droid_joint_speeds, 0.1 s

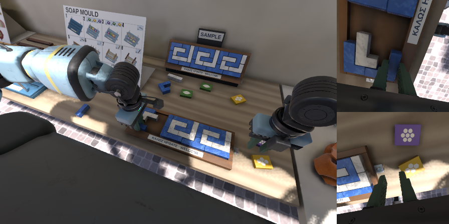R joints 117 43 -97 120 89 -85 -104, 422 -166 934, 0 0 -100, 1 -100 0, 25. L joints 114 55 -101 129 -98 81 -15, 382 224 895, 1 -1 -100, -100 -1 -1, 18. Torso joints 427. Base. Head 21 53. Camera 172 27 1328, 56 21 -80, 36 -93 0

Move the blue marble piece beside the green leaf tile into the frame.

[0.00, 0.00, 0.00, 0.00, 0.00, 0.00, 0.00, 0.77, -0.01, -0.01, 0.00, -0.01, 0.00, -0.01, -0.01, 0.74, 0.000, 0.000, 0.000, 0.00, 0.00, 0.00]
